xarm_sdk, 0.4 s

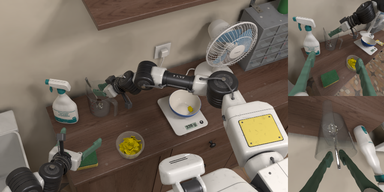R 834 -33 146, 60 34 -73, -49 87 0, 19. L 583 128 237, 67 -58 -47, -66 -75 0, 124. Camera -59 254 1349, 52 -30 -80, -42 -91 7
right.set_servo_cartesian([834.4, -32.6, 145.6, 179.9, 43.4, -150.7])
right.set_gripper_position(130)
left.set_servo_cartesian([582.8, 128.1, 237.3, 179.8, -62.2, -40.9])
left.set_gripper_position(850)

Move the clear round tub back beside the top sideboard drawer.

right.set_servo_cartesian([781.2, -42.3, 183.8, 182.0, 37.1, -146.5])
right.set_gripper_position(176)
left.set_servo_cartesian([582.7, 127.8, 237.2, 179.9, -62.2, -41.0])
